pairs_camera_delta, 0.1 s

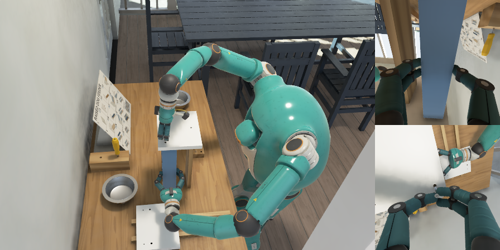R -88 45 1244, -11 79 60, -12 59 -80, 0, tips 0 -8 129, 12 6 130, -12 5 130. L -79 212 1396, -11 -69 72, -99 6 -9, 53, tips 0 34 145, 12 -35 146, -12 -36 146. Base. Camera 1283, 4 -73 -68

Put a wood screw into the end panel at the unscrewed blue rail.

R: position x=-1 y=+4 z=+5 thumb thumb_x=+0 thumb_y=+1 thumb_z=+0 index index_x=+0 index_y=-2 index_z=-1 middle middle_x=+0 middle_y=+0 middle_z=+0 | L: position x=+0 y=+1 z=+0 rotation rx=+0.0 ry=+0.1 rz=-0.2 grip=-15 thumb thumb_x=+0 thumb_y=-40 thumb_z=-16 index index_x=+0 index_y=+32 index_z=-10 middle middle_x=+0 middle_y=+34 middle_z=-12 | base forward=+0 left=+0 turn_left=+0.0
